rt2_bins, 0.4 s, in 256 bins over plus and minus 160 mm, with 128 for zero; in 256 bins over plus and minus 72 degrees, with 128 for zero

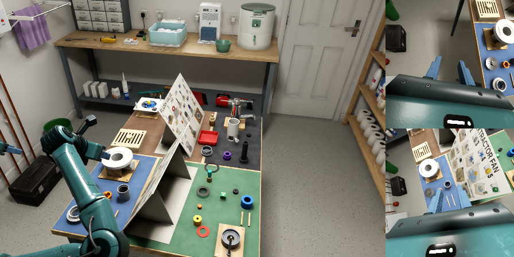R 490 -237 355, 65 5 -76, 8 -100 1, 34. L 487 245 208, 66 -3 -75, -5 -100 0, 41. Base. Camera -14 -799 957, 74 34 -58, 42 -91 0

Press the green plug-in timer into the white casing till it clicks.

0 128 128 128 128 128 128 176 128 128 128 128 128 128 161 130 98 139
